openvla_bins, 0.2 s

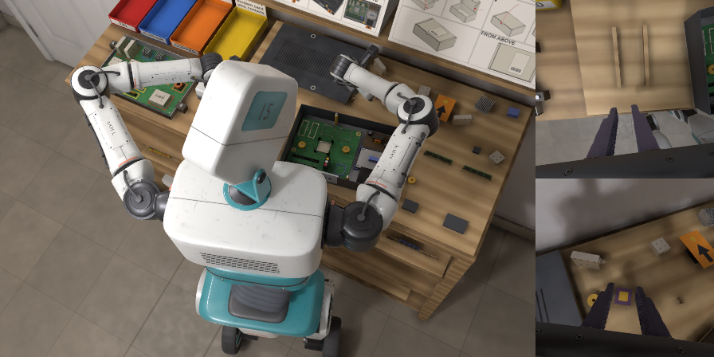R 353 -274 1686, 56 11 82, 48 76 -43, 40. L -115 -166 1597, 10 44 89, 90 33 -27, 26. Base. Camera 1448, -10 -44 -89

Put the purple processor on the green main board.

128 128 128 128 128 128 0 128 128 128 128 128 128 51 128 128 128
